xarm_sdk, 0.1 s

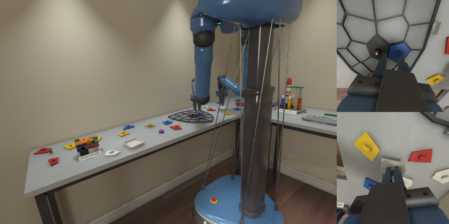R 365 -285 66, 0 0 -100, 92 40 0, 12. L 423 -42 63, 0 0 -100, -16 -99 0, 34. Base. Camera -644 957 445, 80 -53 -26, -57 -82 -8
right.set_servo_cartesian([364.8, -284.9, 66.3, -179.9, -0.1, 113.4])
right.set_gripper_position(105)
left.set_servo_cartesian([423.0, -42.1, 63.5, 179.8, -0.3, -9.3])
left.set_gripper_position(304)
base.move(0.0, 0.0, 0.0)

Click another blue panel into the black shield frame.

right.set_servo_cartesian([364.5, -243.9, 67.2, -180.0, -0.2, 113.5])
right.set_gripper_position(0)
left.set_servo_cartesian([428.1, 3.6, 66.8, 179.8, -0.3, -14.9])
base.move(0.0, -0.1, 0.0)
